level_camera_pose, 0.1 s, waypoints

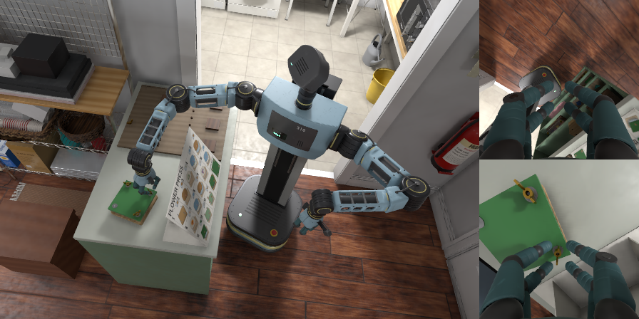R -279 1222 657, 0 100 0, 67 0 74, 19, tips 19 -18 131, 19 18 131, -19 17 131, -19 -18 131. L 360 1133 466, 0 100 1, -85 1 -53, 15, tips 18 15 131, 19 -16 131, -19 -15 131, -19 16 131. Base. Camera 2142, 8 83 56, 100 -9 0
R430805414500600500567500574019t500500500i500500500m500500500r500500500 L590783367500600501415501447015t500500500i500500500m500500500r500500500 B500500500

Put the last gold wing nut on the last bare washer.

R424801426500600500510500600019i500501500m500501500r500499500 L590783367500600500415500447015
